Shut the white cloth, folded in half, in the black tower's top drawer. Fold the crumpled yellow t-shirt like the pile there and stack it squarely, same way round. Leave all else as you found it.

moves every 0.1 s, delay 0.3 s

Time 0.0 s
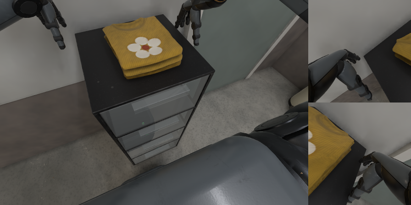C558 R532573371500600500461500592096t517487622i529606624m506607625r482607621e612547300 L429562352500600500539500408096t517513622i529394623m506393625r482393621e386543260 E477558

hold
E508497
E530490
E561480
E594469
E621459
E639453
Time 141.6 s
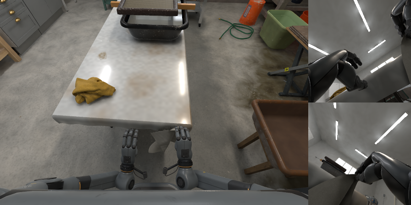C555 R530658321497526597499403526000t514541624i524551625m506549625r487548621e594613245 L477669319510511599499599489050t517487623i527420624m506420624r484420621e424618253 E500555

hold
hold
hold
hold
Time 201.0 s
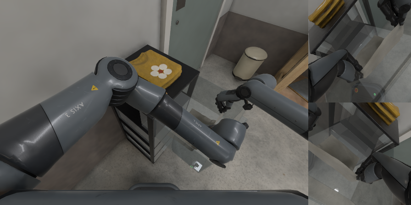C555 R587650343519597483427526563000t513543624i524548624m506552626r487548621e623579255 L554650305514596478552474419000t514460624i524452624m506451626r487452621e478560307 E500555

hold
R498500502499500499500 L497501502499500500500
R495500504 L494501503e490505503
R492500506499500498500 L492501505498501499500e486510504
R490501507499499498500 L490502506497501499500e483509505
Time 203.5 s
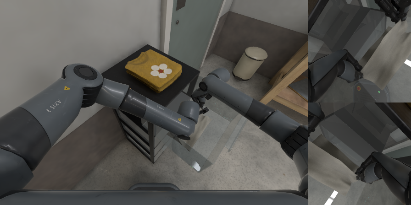C555 R565665358533590471432544558000t513543623i524548624m506552626r487548621e601591281 L532665321520590460550456425000t514460624i524452624m506450626r487452621e455568312 E500555

R494512504 L494512504
R496511504500500499500 L496511503499500499500
R497509502 L497509503
R498506502500500499500 L497506502499500500500
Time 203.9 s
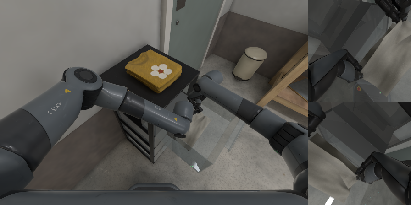C555 R562671360535589470433546557000t513543623i524548624m506552626r487548621e596593284 L529671323521589459550454426000t514460624i524452624m506450626r487452621e454571311 E500555

hold
hold
R500500500
hold
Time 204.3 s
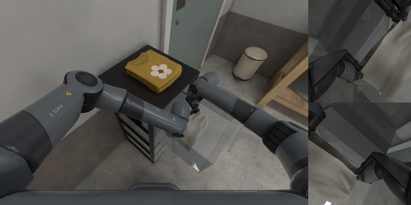C555 R561674361536588469433547557000t513543623i524548624m506552626r487548621e594594285 L528674324521588457550453427000t514460624i524452624m506450626r487452621e454572310 E500555

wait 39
L500501500
R500501500
R499502500 L499501499
R499504501 L499502500
R499505501 L499503500
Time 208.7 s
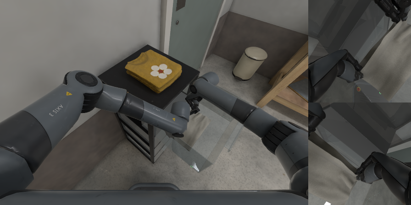C555 R561674361536588470433547557000t513543623i524548624m506552626r487548621e594594285 L528674324521588457550453427000t514460624i524452624m506450626r487452621e454573310 E500555

R498505501 L499503500
R498504501 L499503500
R498504501 L499503500
R499504501 L499502499
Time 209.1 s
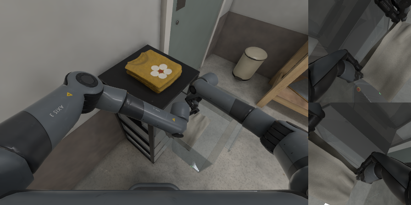C555 R561676362536588469433547557000t513543623i524548624m506552626r487548621e592595286 L528675324521588457550453427000t514460624i524452624m506450626r487452621e454573310 E500555

R499503500 L499501499
R500502500 L499501500
hold
hold
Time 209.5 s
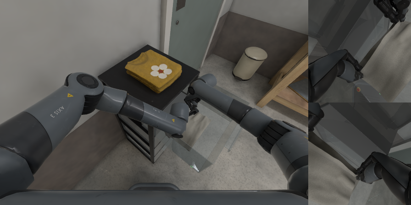C555 R560677362536588470433547557000t513543623i524548624m506552626r487548621e591595286 L528676324521588457550453427000t514460624i524452624m506450626r487452621e454574310 E500555

hold
Rt507530485i499483491m500487493r500501500 Lt507469485i499516492m500511493
R500500500t505516493i500497499m500496496r499507500 Lt505483492i500505497m500502496r499493500
Rt504495499i501510501m500508498r498517502 Lt503503498i501489501m500487500r499487500
Rt503484501i502516501m500513499r498517500 Lt503514500i502483500m500490498r498483500
Rt504482501i502519501m500514499 Lt503516501i502483500m500485499r499488500
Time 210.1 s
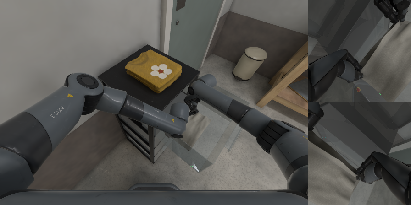C555 R560678362536588470433547557000t513543623i524549624m506552626r487548621e591595286 L527676324521588457550453427000t514459623i524451624m506450626r487452621e454574310 E500555

Ri501514499 Lt501514502i501488500r499492500
Rt501495499i501505499m500503499 Lt500505500i500496500m500494500
Lt500501500
Rt500501500i500499500m500499500 Lt500499500m500501501
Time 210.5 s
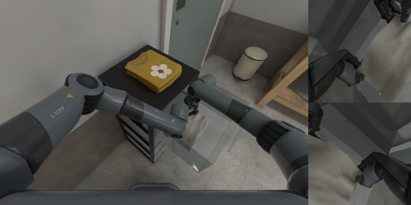C555 R560678362536588470433547557020t517529624i525565625m506565625r486565621e591595286 L527676324521588457550453427019t517471623i525435624m506436624r486436621e454574310 E500555

Ri500499500
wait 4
R499499501t499498500i500502500m500502500r500503500 L500499500t500502500i500498500m500498500r500498500
R498499501t499493500i501507500m500508500r499508500 L499499501t500507500i501493500m500492500r499493500
R497498502t500489500i501511500m500512500r499511500 L498498503t500512500i501489500m500488499r499489500
R497497503r499510500 L498497503t500510500m500490500
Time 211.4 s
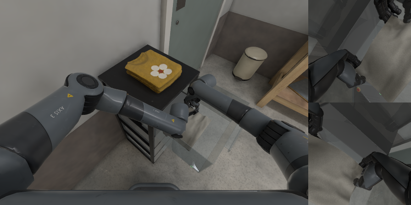C555 R560678362536588470433547557024t517527624i525567624m506567624r486566621e591595286 L527676324521588457550453427023t517473624i525433624m506434625r486433621e454574310 E500555

R497496502m500505500 L498496503
R498496501500500501500 L499496502501500500500
R499495501501500502500 L500496501
R500494501 L500495500502500501500
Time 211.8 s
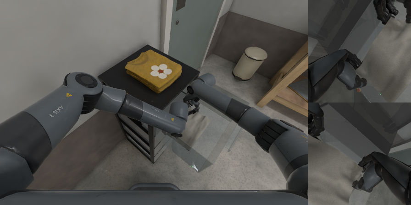C555 R559677363536588470433547557044t517517624i526577624m506578625r485578621e590595287 L527675325521588457550453427045t517484624i526423624m506422625r485423621e453573310 E500555

R501494500502500502500 L501495500503500502500
R501494500502500502500 L501495500
R501494499501500502500 L501495499502500501500
R500494499501500502500 L500494500502500501500
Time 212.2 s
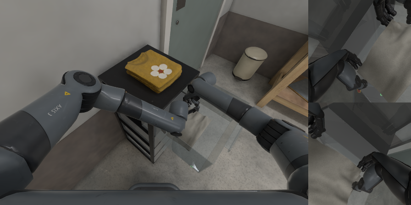C555 R558675364534589471432545558046t517516624i526578624m506578625r485579621e592595286 L527673326520589460550455426047t517485624i526422624m506422625r485422621e453572311 E500555

R500494500502500502500 L500494500502501501500
R501493500502500502500 L500494500502500501500
R501493500501500502500 L500495499502500502500
R500494500501500502500 L500495500502500501500
